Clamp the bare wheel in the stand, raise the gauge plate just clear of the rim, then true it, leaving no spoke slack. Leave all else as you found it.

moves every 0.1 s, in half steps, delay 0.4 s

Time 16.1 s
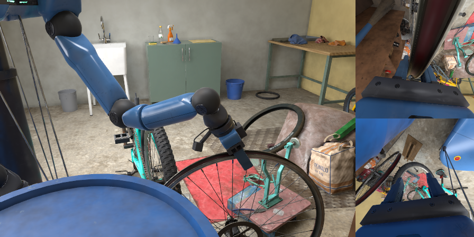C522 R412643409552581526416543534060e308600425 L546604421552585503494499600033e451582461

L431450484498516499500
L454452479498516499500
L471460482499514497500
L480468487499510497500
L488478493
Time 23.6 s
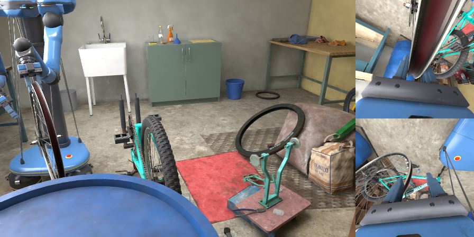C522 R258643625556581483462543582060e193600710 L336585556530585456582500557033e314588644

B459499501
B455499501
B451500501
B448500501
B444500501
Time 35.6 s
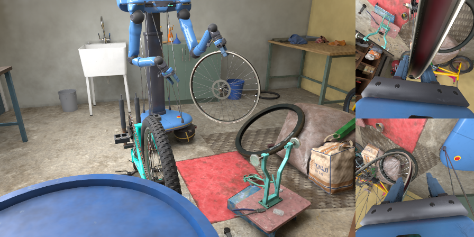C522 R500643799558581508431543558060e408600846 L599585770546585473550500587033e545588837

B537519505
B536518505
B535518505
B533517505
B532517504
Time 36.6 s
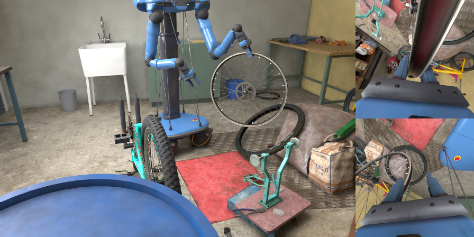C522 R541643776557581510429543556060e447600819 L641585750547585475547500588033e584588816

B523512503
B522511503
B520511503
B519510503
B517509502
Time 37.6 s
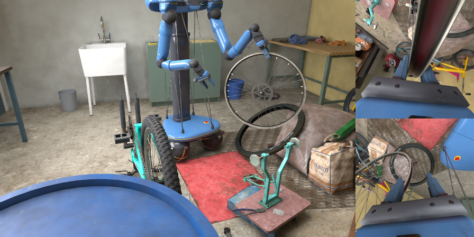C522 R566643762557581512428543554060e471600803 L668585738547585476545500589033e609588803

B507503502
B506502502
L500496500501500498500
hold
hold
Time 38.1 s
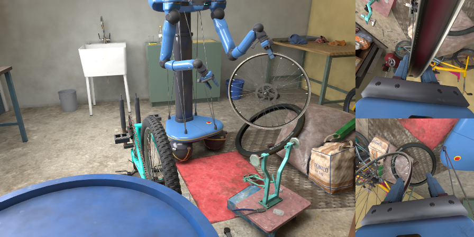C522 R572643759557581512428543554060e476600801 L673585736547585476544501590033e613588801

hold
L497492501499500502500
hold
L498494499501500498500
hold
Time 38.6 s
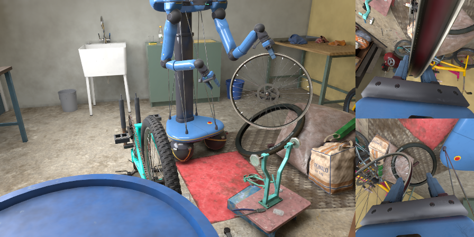C522 R573643758557581512427543554060e476600800 L674585736548585476544500590033e614588800

hold
R503500470504516497460 L469488478500506500500
R507500442509530496460 L443482454500512500500
R507500430511534492460 L431482443499516502500
R503500429509536491500 L432484446498518503500
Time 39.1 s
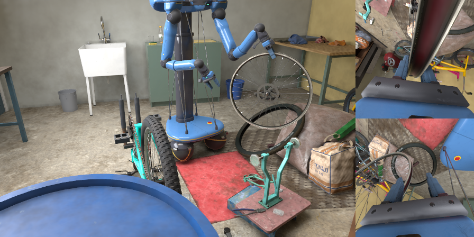C522 R573643758557581512427543554060e476600800 L674585736548585477544500590033e614588800

R502498426509536491460 L434482450500516500500
R501498428511536492467 L436480451499516497500
R500498427509536491500 L435482448499516497500
R495498426509534491500 L432484446499516502500
R494498424509534491500 L432484449501514503500
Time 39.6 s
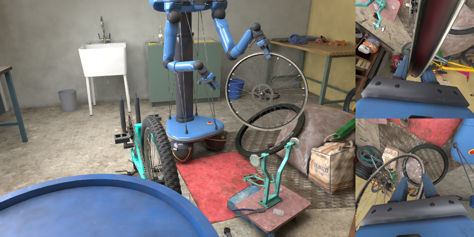C522 R575643742563577501448541575026e483601798 L659582724543585471555501583033e608585793

R493496423510534490500 L434482450499516502500
R490494423510534490500 L437482449498516499500
R490494423510534490500 L435480448498516499500
R488494422510534487500 L434482450500514500500
R485494421510534487500 L432482449502516501500
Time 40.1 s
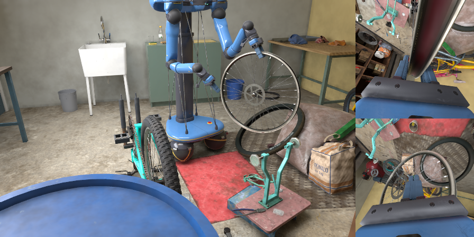C522 R575642722568573487480535591000e490603793 L642579709539585465567500575033e602582786

R483492420511534488500 L434482450500516500500
R483490420511532485500 L434482450497516501500
R480488420511532485500 L434482450497514501500
R479488419511532485500 L433482451500516500500
R479486419510532483500 L433482451502516501500
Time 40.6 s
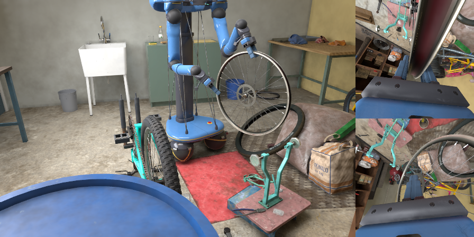C522 R572640700569567472514525596000e495603786 L624575694534585460577499564033e595576778

R479486419510532483500 L434482450502516501500
R479484419510530483500 L434482450499514502500
R478482424510528483500 L440482455498514499500
R486488456506518490500 L463486472
R494496485502506497500 L488490493500502500500
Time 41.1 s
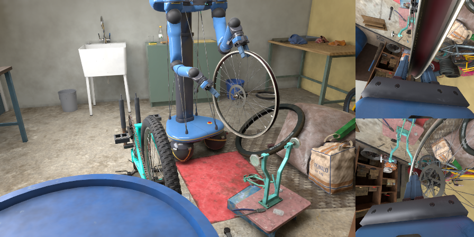C522 R567636677568560458545510588000e499602775 L607572680527585455586500551033e588567771

R500500500 L501494503502500501500
hold
hold
hold
R500502500
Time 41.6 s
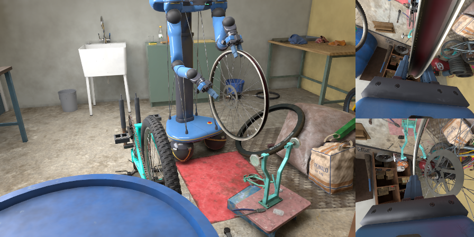C522 R563633664567556450560499580000e500602769 L596570672523585452590500545033e584563767

R500502500 L498496499
hold
L500494500501500498500
hold
hold
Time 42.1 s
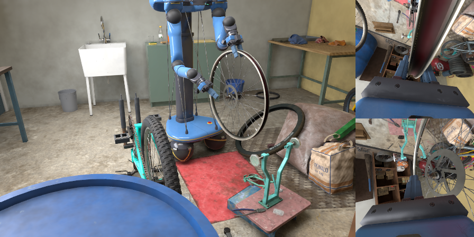C522 R563634664567556450560500580000e500602769 L597571672523585452590500544033e585563767

R500502500 L497496501
R500508500e499508502 L497502501e500506500
R500518500e499518502 L499512502e498516499
R500528500e499528502 L500522500e498526499
R498536499e499536502 L500530500e498534499
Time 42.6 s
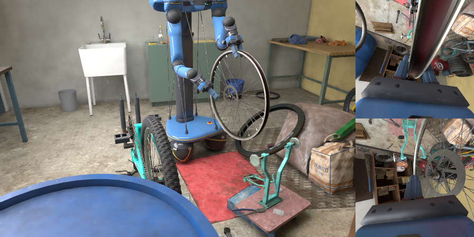C522 R563634664567556450560500580000e500602769 L597571671524585453590499544033e584563767

R498544499e499540502 L497536501e500540500
R500552500e499542502 L497544501e499544502
R500548500e499542502 L497542501e499544502
R500542500e499542502 L499536502e500540500
R500540500e499540502 L499532502e499538497
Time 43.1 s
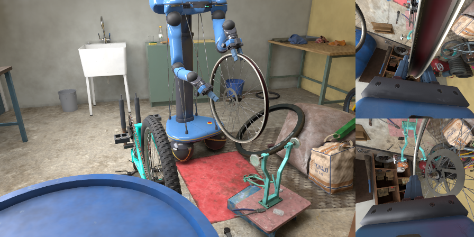C522 R563641664567556450560500580000e500609769 L597578671524585453590499544033e584571768

R500540500e499540502 L499532502e498538499
R498542499e499540502 L500534500e500540500
R498540499e499540502 L498534499e498538499
R500540500e499540502 L497534501e498538499
R500538500e499540502 L497532501e498538499
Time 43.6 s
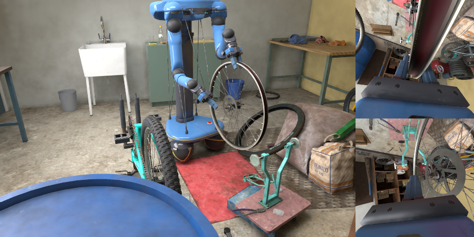C522 R563654665567556450560500580000e500621769 L597591672524585453590499544033e584583768

R500540500e499540502 L499534502e500538500
R500538500e499540502 L499532502e500538500
R500540500e499540502 L499534502e498540499
R500542500e499540502 L499534502e498538499
R500542500e499540502 L498534499e498538499
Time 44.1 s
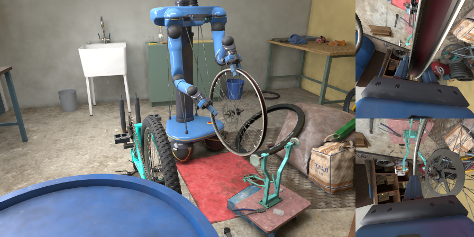C522 R563665664567556450560500580000e500632769 L597602671524585453590500544033e584594768

R500538500e499540502 L498532499e499538497
R498540499e499540502 L499534502e498540499
R498540499e499540502 L499534502e500540500
R500540500e499540502 L499534502e498538499
R500540500e499540502 L497532501e499536497
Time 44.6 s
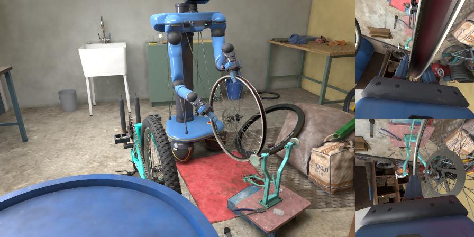C522 R563676665567556450560500580000e500643769 L597613671524585453590499544033e584605768

R500538500e499540502 L497530501e499538497
R500532500e499542502 L500524500e499534497
R500522500e499534502 L500516500e500528496
R500512500e499518502 L499506502e498516499
hold
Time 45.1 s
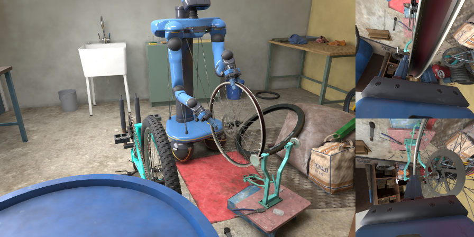C522 R563687664567556450560500580000e500655770 L597624672524585453590499544033e584616768

hold
hold
hold
hold
B502500500
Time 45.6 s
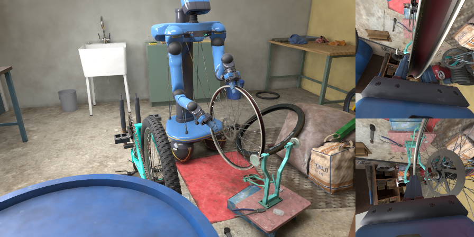C522 R563691665567556450560500580000e500659770 L597628672524585452590500544033e584620767

B506499502
B513497504
B519495505
B524494506
B528494507
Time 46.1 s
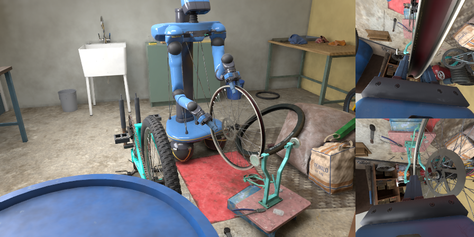C522 R564691664567556450560500580000e501659768 L597628671524585453590500544033e585620766

B532493508
B533493509
B533493509
L498496499 B532493508
B530493508
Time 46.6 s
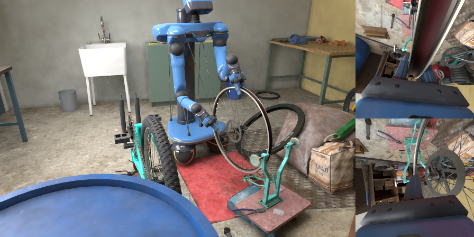C522 R573691652568556452558500582000e508659753 L606628660525585453588500547033e592620754

B525494507
B520495504
B514497503
B507499502
B504499502
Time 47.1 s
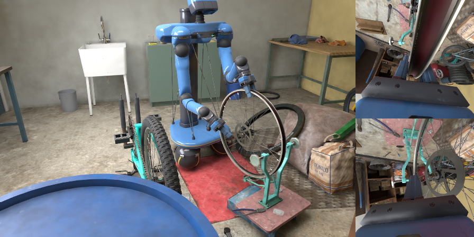C522 R585691637570556455555500584000e516659736 L618628646527585454587500550033e600620740

B507496503
B514493504
B520490505
B526487507
B531485509
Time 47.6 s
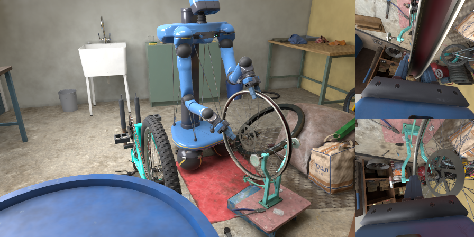C522 R589691632570556455554500584000e519659731 L622628641527585454586499551033e603620735

B533485510
B534484510
R500502500 B534483510
B533484510
B531486509
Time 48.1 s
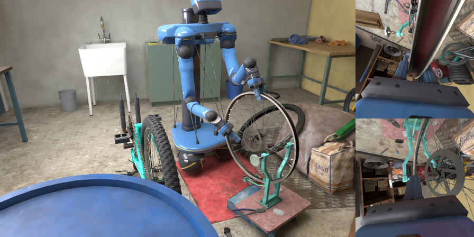C522 R596691618571556457552500586000e524659714 L628628628529585455585500553033e608620721

B527488507
B521490506
B514493505
B508496502
hold
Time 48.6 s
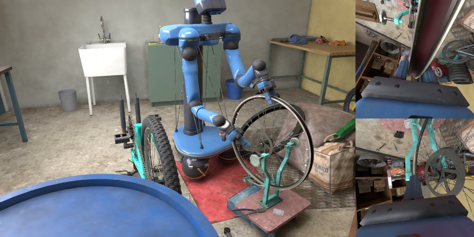C522 R606691600573556460549500587000e530659694 L639628612530585456583499556033e614620704

hold
hold
hold
hold
R495502518 L498506483500510500500
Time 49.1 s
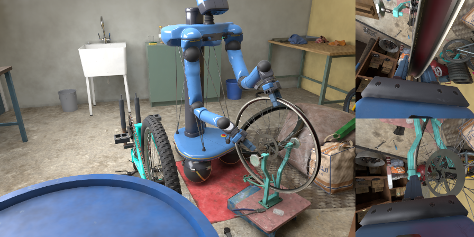C522 R609691595573556461548500588000e532659690 L642628607530585457582499557033e616620700

R491500536 L500514468499520502500
R490502543 L506514464499518502500
R490502543 L515508469500510500500
R488502542 L514502478
R490502538 L511498485
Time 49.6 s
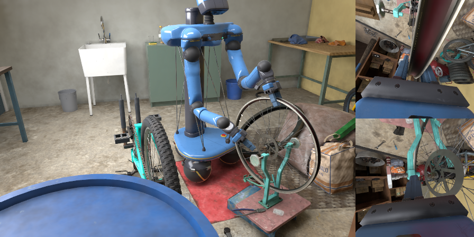C522 R609691598573556461548500588000e530660693 L641630604528585455586499552033e617619699

R496500523 L506496490
R499500506 L506494494
hold
hold
hold
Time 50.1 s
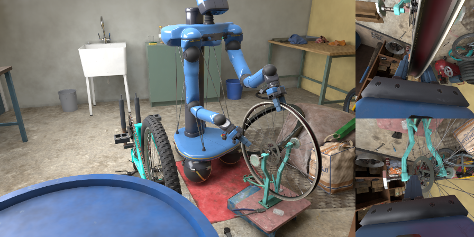C522 R606691609573556460548500588000e526661702 L644633597524585453589500546033e619615697

hold
hold
hold
L501494503
hold
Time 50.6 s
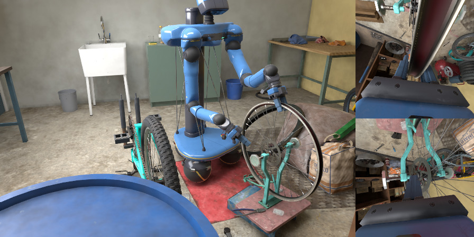C522 R605691609573556461548500588000e526661702 L645633597524585453589500546033e619614697

hold
hold
L501490498
L503486495
L507488499
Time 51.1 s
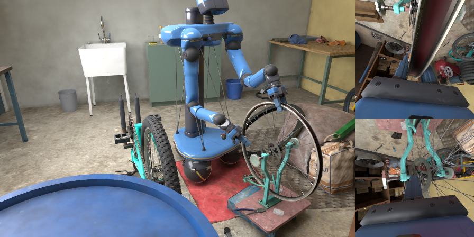C522 R605691609573556461548500588000e526661702 L645633597524585453589500546033e619615697

L509492505
L505496507
L500496509
L497496510504500497500
L496496507
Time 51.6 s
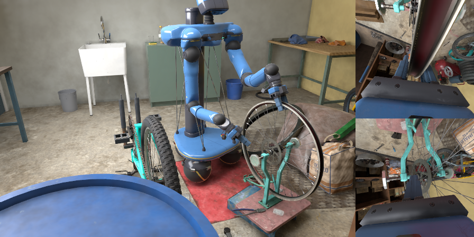C522 R605691609573556461548500588000e526661702 L646632597524585452589500545033e620614697

L501496503
L504496497
L506494497
L505494496
L503494499
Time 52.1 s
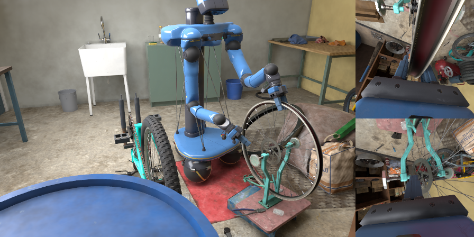C522 R605691609573556461548500588000e526661702 L646632598524585453589501545033e620615697

L499494506
L495496509
L495494509
L498494503
L503496499
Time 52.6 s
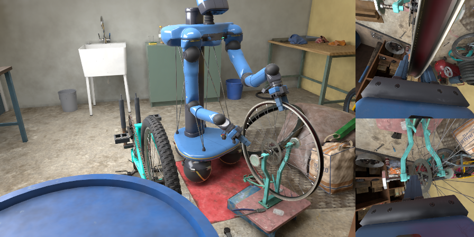C522 R606691609573556461548500588000e526661702 L647632597524585453589500546033e620615697

L505496496
L505494496
L500494500
L497494505
L495494509
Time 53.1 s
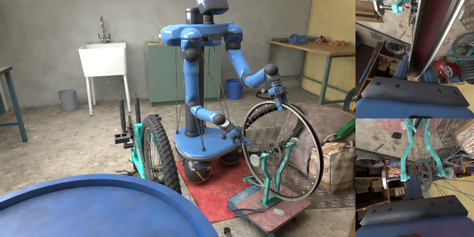C522 R606691609573556461548500588000e526661702 L647633597524585453589499545033e620614697

L496496507
L498496503
L501496498
L505496496
L505496496
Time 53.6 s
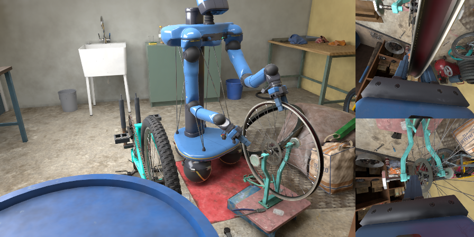C522 R606691609573556461548500588000e526661702 L646632598525584453589499545033e620616697

L503496499502498501500
L501496503500496500500
L503496502500490500500
L507496499500486500500
L508496498502488501500
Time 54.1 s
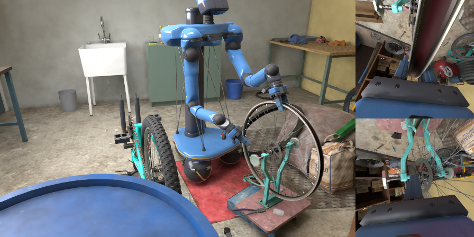C522 R605691609573556461548500588000e526661702 L647633597524585454589500546033e620614696

L506494497503494502500
L503494499502498501500
L501494503
hold
L500496500
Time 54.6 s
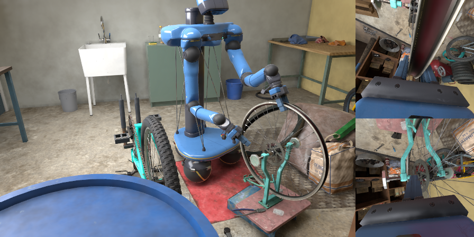C522 R605691609573556461548500588000e526661702 L649633596529585456584499555033e620612695

hold
hold
hold
R481506469497492496500
R460510436497484494500
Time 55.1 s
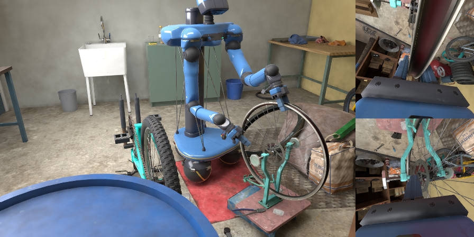C522 R605691609573556461548500588000e526661702 L649633597529585456584499555033e620612695

R453510424498482492500
R453510424496484491500
R459512425495484493500
R471514424497484494500
R505516425497490496500
R537520434
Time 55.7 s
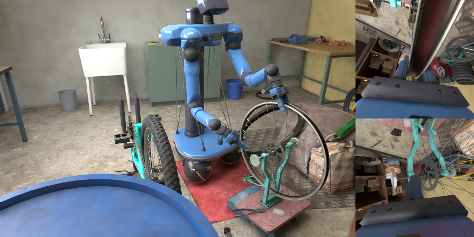C522 R598693596580551468538499593000e529659688 L649633597529585456584499555033e620612695

R539514467
R524504493
R517492494
R522482480
R528488470
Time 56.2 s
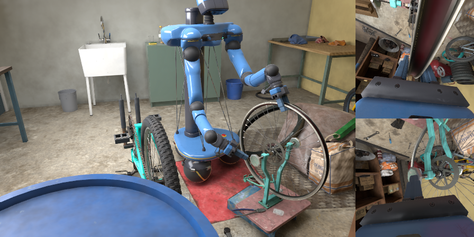C522 R598697576585546475528500596000e533652667 L649633596529585456584499555033e620612695

R532502467
R529520473
R522532480
R515542494
R506546506
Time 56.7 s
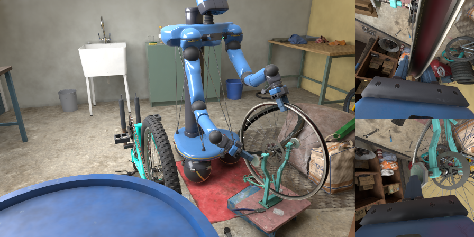C522 R602694571585547474529500596000e535648660 L649633597530585456584499555033e620612695

R498546520
R491538532
R487522541
R485504544
R487488541
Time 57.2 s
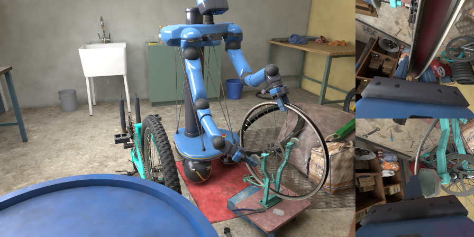C522 R605702568585546473530500596000e538644654 L649633597529585456584499555033e620612695

R491474532
R499466518
R508460507
R517462491
R525470480
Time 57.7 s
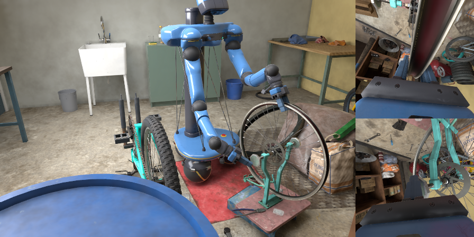C522 R600703576584547473530501595000e534651666 L649633596529585456584499555033e620612695

R529484473
R531502469
R529518473
R524532481
R516542493
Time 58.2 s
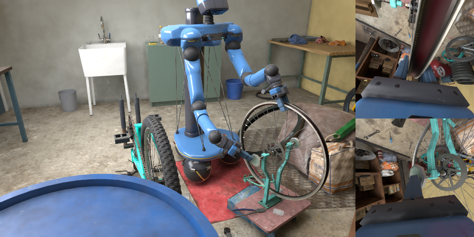C522 R602695574584547474529500596000e535650663 L649633597530585456584499555033e620612695

R508546507
R498544520
R491538532
R486522542
R485506544
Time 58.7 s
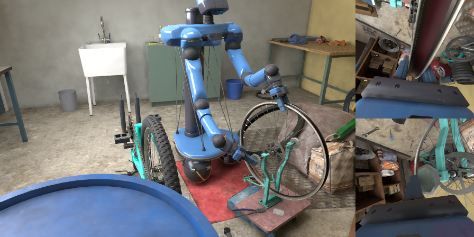C522 R606700567585546474529500596000e538644654 L649633597529585456584499555033e620612695

R488488539
R491474532
R498464520
R508462507
R517464491
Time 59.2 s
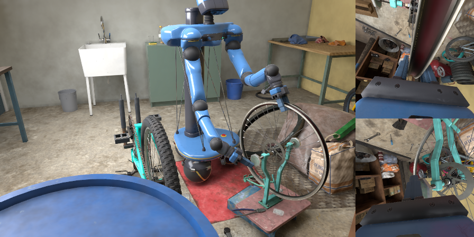C522 R601705575584547473530500595000e534650664 L649633596530585456584499555033e620612695

R525468480
R530484471
R531502469
R528518474
R524532481
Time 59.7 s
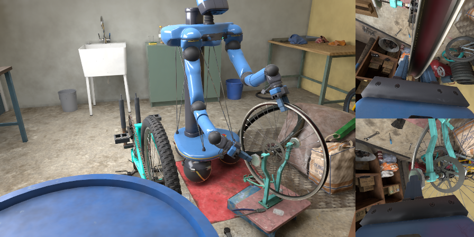C522 R601696575584547474530500596000e534651666 L649633597530585456584499555033e620612695

R516542493
R508546507
R498544520
R491538532
R486522542
